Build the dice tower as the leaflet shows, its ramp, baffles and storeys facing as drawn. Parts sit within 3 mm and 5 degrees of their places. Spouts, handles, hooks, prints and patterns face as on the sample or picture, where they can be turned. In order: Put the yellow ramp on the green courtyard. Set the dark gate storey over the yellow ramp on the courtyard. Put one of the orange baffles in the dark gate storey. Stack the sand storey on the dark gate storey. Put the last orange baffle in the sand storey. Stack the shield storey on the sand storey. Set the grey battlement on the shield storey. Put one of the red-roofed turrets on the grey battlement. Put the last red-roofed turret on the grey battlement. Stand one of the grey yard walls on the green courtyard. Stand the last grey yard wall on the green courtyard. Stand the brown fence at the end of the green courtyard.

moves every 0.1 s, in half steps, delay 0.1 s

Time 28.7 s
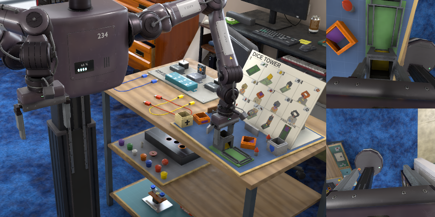C528 R425663515500600500415500447110e354581538 L565752650500600500420500439057e546618684

hold
L500502498
hold
L496484500
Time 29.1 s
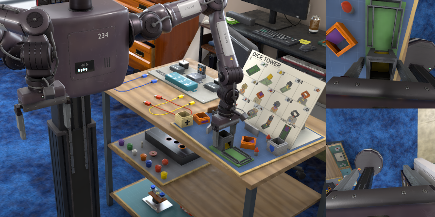C528 R425663515500600500415500447110e354581538 L565753649500600500420500440078e546619684

L496462502
L500446502500498498500
L502440502500496500500
L520446506500484500500
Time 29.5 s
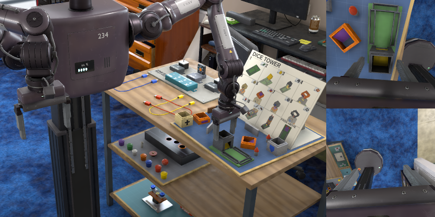C528 R425663515500600500415500447110e354581538 L565744649501600500421500439078e544613685

L548456515500464500500
L568474519500452502500
L578494522500446502500
L574518522500446500500
